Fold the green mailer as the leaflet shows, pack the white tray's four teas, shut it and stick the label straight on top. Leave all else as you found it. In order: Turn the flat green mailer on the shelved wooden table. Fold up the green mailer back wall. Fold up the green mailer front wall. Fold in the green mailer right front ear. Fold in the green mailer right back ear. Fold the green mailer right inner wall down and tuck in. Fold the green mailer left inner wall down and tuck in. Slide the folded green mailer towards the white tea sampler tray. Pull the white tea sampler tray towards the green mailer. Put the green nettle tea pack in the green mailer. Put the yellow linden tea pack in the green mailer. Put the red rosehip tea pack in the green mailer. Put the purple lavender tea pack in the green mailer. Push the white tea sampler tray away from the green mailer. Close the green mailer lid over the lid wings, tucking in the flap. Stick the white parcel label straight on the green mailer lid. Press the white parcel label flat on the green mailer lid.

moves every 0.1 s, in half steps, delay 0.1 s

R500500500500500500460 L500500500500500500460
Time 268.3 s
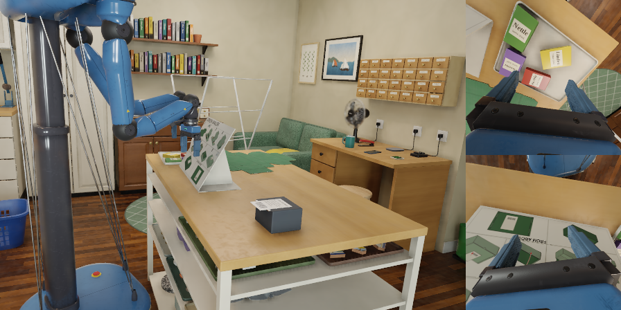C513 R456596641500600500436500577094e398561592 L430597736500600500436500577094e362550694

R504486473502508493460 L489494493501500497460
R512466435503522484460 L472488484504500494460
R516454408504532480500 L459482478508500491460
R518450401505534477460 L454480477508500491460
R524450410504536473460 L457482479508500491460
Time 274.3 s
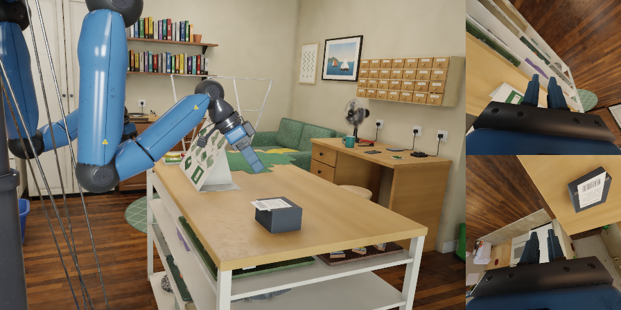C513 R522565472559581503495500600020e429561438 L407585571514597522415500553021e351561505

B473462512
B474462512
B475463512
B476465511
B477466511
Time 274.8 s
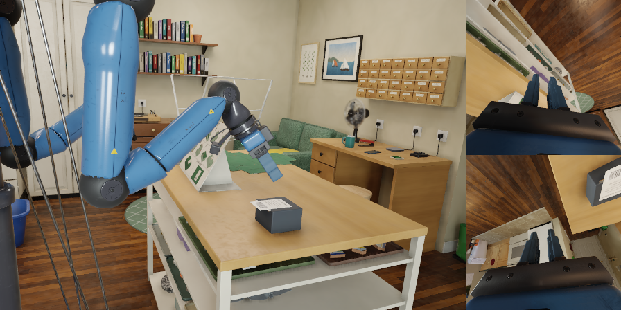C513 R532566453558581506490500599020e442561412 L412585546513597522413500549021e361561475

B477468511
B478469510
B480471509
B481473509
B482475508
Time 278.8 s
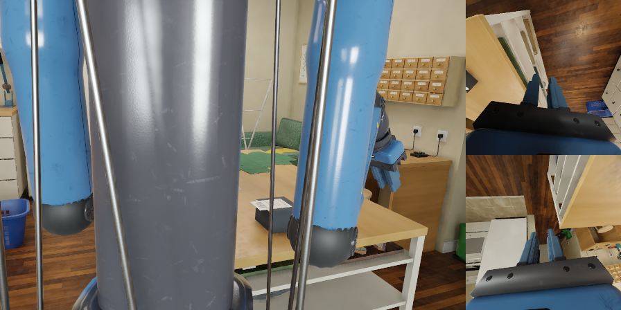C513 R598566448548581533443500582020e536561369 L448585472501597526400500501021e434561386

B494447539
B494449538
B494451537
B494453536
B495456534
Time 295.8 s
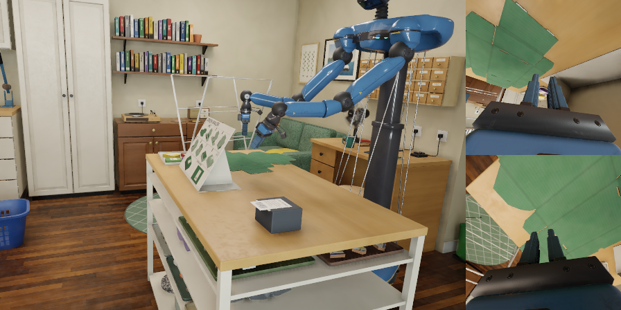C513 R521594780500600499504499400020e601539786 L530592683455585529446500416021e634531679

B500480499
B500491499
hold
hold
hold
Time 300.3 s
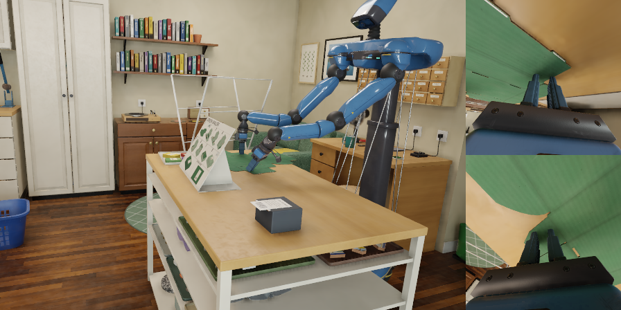C513 R521625784500600500511500401020e600564791 L531623684453585524454499411020e636559684

R508506478500484500500 L563514485495484485500
R507506477499484498500 L563514487496484487500
R504506475499484498500 L563514487496484487500
R504506475500484500500 L564514489495484485500
R504506473500484500500 L562514490496484487500
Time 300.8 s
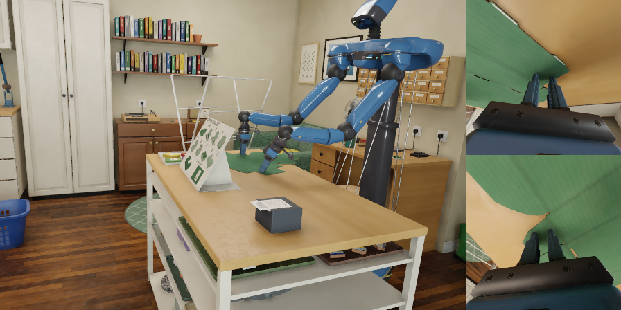C513 R522625778500600500526500403020e601565788 L546623681459590513468500405020e649570687

R504506473500484500500 L563514492497484486500
R503506472500484500500 L563514492497484486500
R502506470500484500500 L563514492497484486500
R502506468500482500500 L563514494497482486500
R502506468499482498500 L564514495498482488500
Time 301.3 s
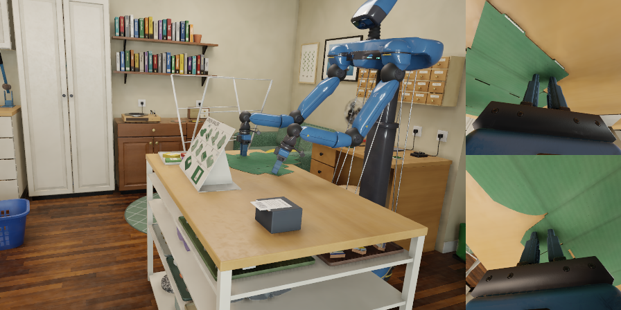C513 R523625771500600500539501408020e601565786 L561623679466594506482500402020e658576689

R501506466499482498500 L564514495498482488500
R501506464500482500500 L563512498500482487500
R501506464500482500500 L563514498500480487500
R499506460500480500500 L563512500501480489500
R499506460500480500500 L564512502499480492500
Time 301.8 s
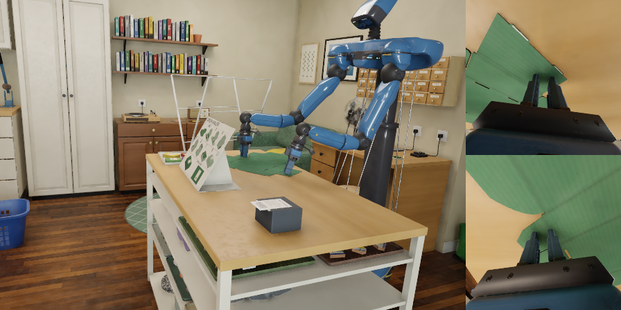C513 R523625762500600500557500418020e600563781 L578624679473596500502500400021e671581691

R499506458500478500500 L563512504500480494500
R498506456500478500500 L563512506501478496500
R497506454500478500500 L563512506501476497500
R497506454500478500500 L561512507501478497500
R498506463500482500500 L551512508501482497500
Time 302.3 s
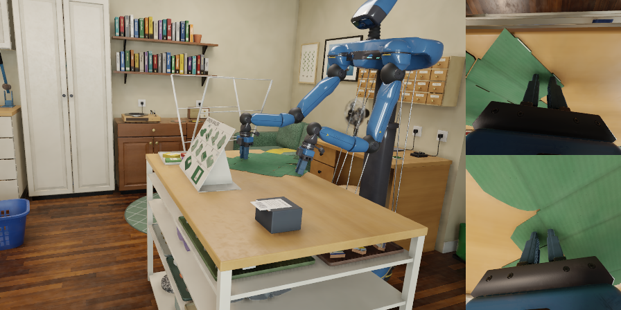C513 R523625750500600500573500431020e598559775 L594624680475597495522500402020e685585694

R499506473500488500500 L536512507501486496500
R499506485500494500500 L522512503501492496500
hold
hold
R499506498
R499502498 L504508501
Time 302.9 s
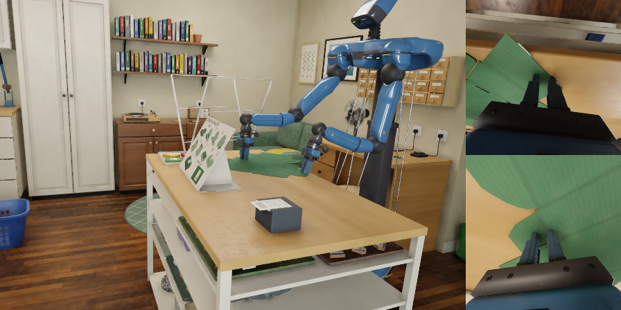C513 R523625747500600500577500436020e597558774 L598624681476597493528500404021e689585695

R503482503500502500500 L496486501501504497500
R509462514500508500500 L478464499501510502500
R529464543500528500500 L435464496501526508500
R553482571500544500500 L398480498502540512500
R562496583500552500500 L382488500503546516500
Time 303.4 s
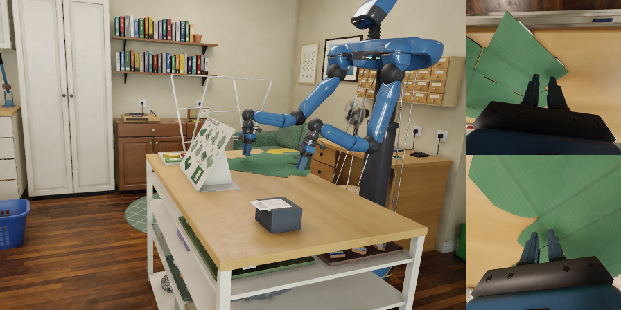C513 R530618755500600500563500422020e606567779 L585618681471596499509502400021e678583693

R562498583500552500500 L382492500503548516500
R560500579499550498500 L387496496503546516500
R560502577499550498500 L393496496503542516500
R556502574502546499500 L400498498501540515500
R551502569502544499500 L405500500501538515500
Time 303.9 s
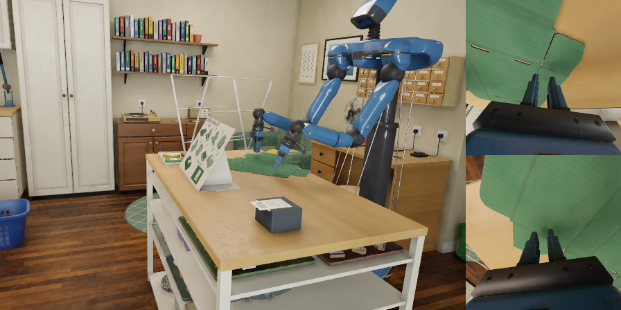C513 R546619777500600500521500402020e623578790 L554617680461591516467503406021e654574687

R549502566500542500500 L409500499503536514500
R546506561500538500500 L415504499502534512500
R534518545501528497500 L441516499501524508500
R522530528501518497500 L468530498500514506500
R511530513 L487532500
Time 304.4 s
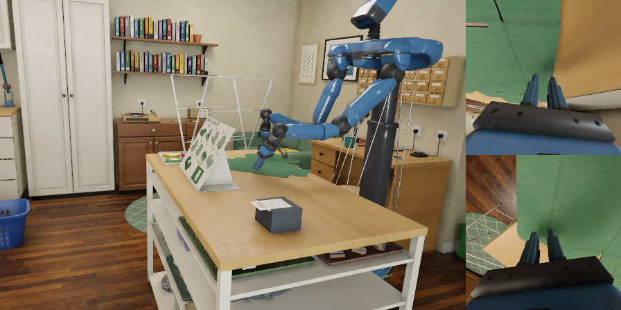C513 R556621790500600500491500400020e632582794 L535620680459587528444500417021e638560682

R503522503500502500500 L498524501
R500510500 L503514501500500500500
L504510499
R497506497500496500500 L511512496499496496500
R492506496500492500500 L525512492498492494500
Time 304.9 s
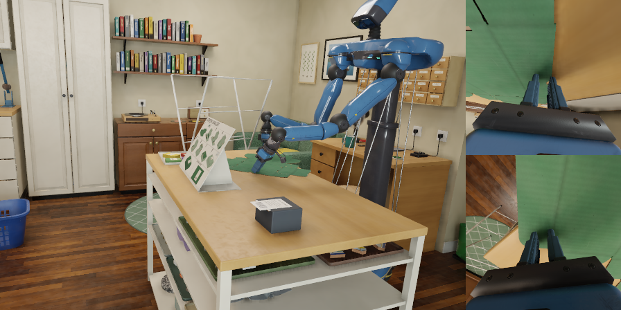C513 R556625791500600500490500400020e634583795 L535623679458586528444499417020e636559681

R485506494500488500500 L538512487497488492500
R482506489500484500500 L547514482494484489500
R479506488500484500500 L549514482494484489500
R479506488500484500500 L547512484494486489500
R479506488500484500500 L546514485496486489500
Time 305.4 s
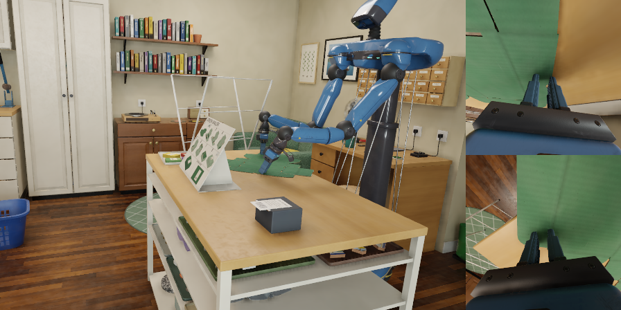C513 R552625789500600500503500400020e630581794 L546623675460590519455499411020e646568683

R480506485500486500500 L544514485497486491500
R480506485500486500500 L542512486497486491500
R480506485500486500500 L540512489497486491500
R480506485500486500500 L539512489497486491500
R480506485500486500500 L539512489497486491500
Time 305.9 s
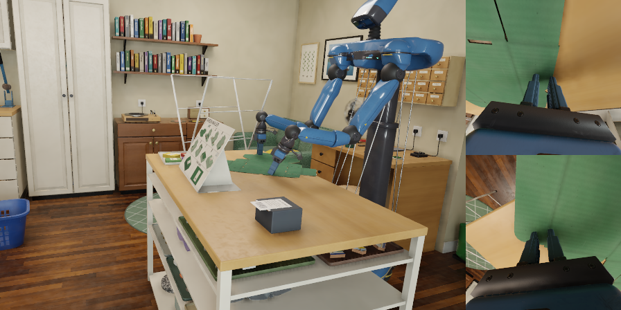C513 R548625786500600500517500401020e626580793 L556623672464592512467500406020e654573685

R480506484500488500500 L537512490497488492500
R480506484500488500500 L535512490499488492500
R480506485500488500500 L535514490499488490500
R482506485500488500500 L531512492497488492500
R488506489 L524512496498492494500
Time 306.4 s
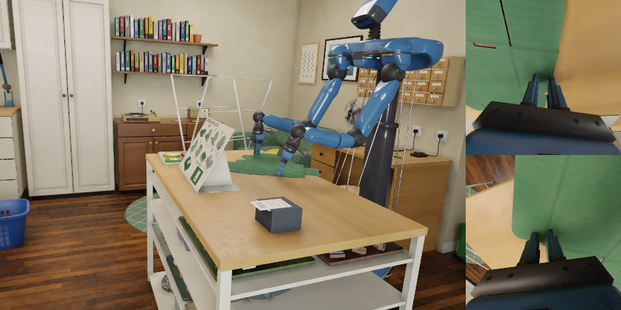C513 R543625782500600500527500404020e622578792 L563623670467594508477500403021e659576686

L512512498
hold
hold
R489506493500496500500 L516512497500494494500
R483506487500490500500 L528512495500490494500
R482506483500488500500 L534512495500488494500
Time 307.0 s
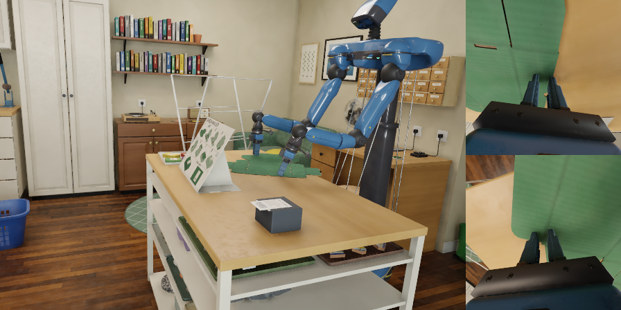C513 R542625781500600500530500405020e620577791 L566624670468595506481500402020e661577686

R482506483500488500500 L532512494500488494500
R482506483500488500500 L530512496499488492500
R482506483500490500500 L530512496499488492500
R481506481500490500500 L528512497500488494500
R481506481500490500500 L530512496500488494500
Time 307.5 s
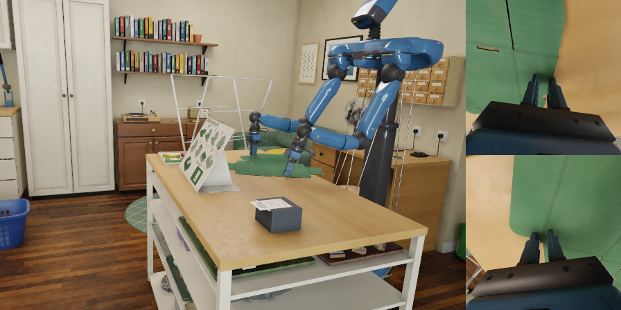C513 R537625776500600500541500409020e614574789 L574624669471596502493500400021e667580688

R484506482500490500500 L531512498499488492500
R484506482500488500500 L529512499500488494500
R483506480500488500500 L529512499500490494500
R483506480500490500500 L529512499500490494500
R483506480500490500500 L527512499501488496500
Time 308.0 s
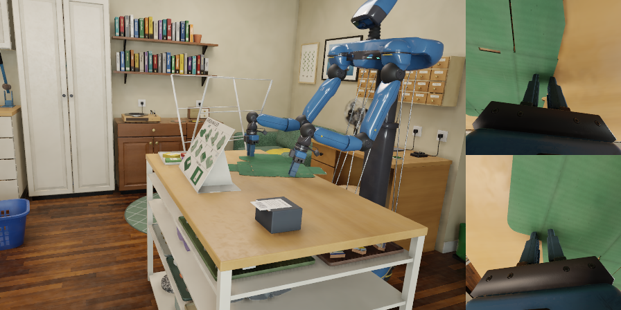C513 R533625772500600500550500413020e611572787 L580624669474597499502500400021e671581689

R483506480500490500500 L528512501501488497500
R482506479500490500500 L528512501501488497500
R482506479500490500500 L526512502499490496500
R483506480500490500500 L526512502499490496500
R485506480500490500500 L526512502501488497500
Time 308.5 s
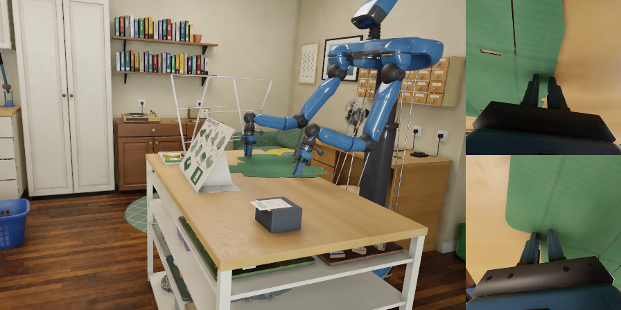C513 R529625766500600500559500419020e605568784 L587624669475597496513499401020e677583690

R485506480500490500500 L526512502501488497500
R484506478501490502500 L526512502501488497500
R484506478501490502500 L527512504501488496500
R484506478500488500500 L525512504501490496500
R484506478500488500500 L525512504501490497500
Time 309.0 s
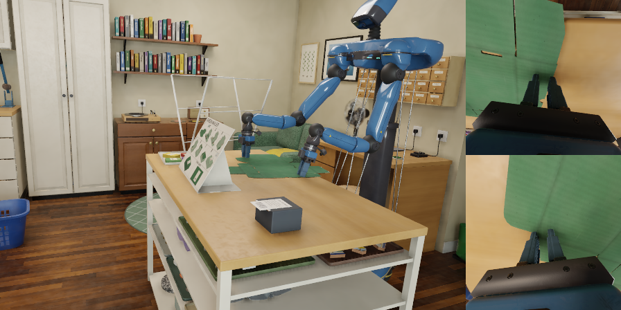C513 R525625761500600500567500426020e601564781 L592624670475597494523500403020e683584692

R484506478500490500500 L525512504501488497500
R486506477500490500500 L523512507501488496500
R486506477500490500500 L523512507501490496500
R485506475500490500500 L523512507501490497500
R485506475500490500500 L523512507501488497500
